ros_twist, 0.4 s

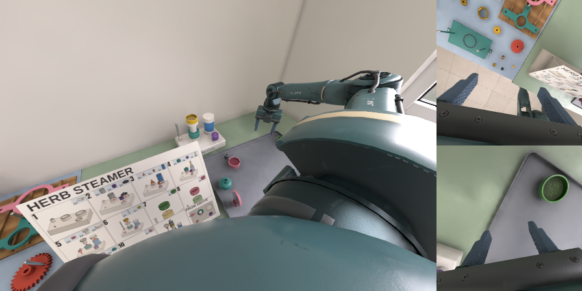R 352 -621 98, 1 0 -100, -90 -43 -1, 68. L 437 367 434, 0 0 -100, 0 -100 0, 110. Base. Head -43 46. Camera 88 -55 578, 51 -48 -72, -68 -73 0

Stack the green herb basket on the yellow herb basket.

right_twist: {linear: {x: -0.145, y: -0.157, z: -0.067}, angular: {x: -0.01, y: 0.01, z: -0.15}}
right_gripper: {position: 0.068}
left_twist: {linear: {x: 0.000, y: 0.000, z: 0.000}, angular: {x: 0.00, y: 0.00, z: 0.00}}
left_gripper: {position: 0.110}
cmd_vel: {linear: {x: 0.000, y: 0.000}, angular: {z: 0.000}}
head: {pan: 0.00, tilt: 0.00}
